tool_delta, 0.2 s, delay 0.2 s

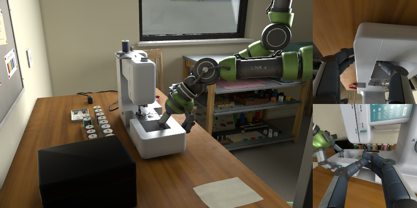R 64 296 950, -80 7 -60, -60 0 80, 0, tips 0 0 142, 12 2 145, -12 2 145. L 60 374 777, -9 95 28, -95 -1 -30, 32, tips 0 25 144, 12 -25 146, -12 -24 146. Base. Camera 433, 0 34 94, 100 0 0

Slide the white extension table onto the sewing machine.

R500500500500500500501t500518488i500484491m500484492 L469500508500500501485t500475490i500523492m500521492 B500500500
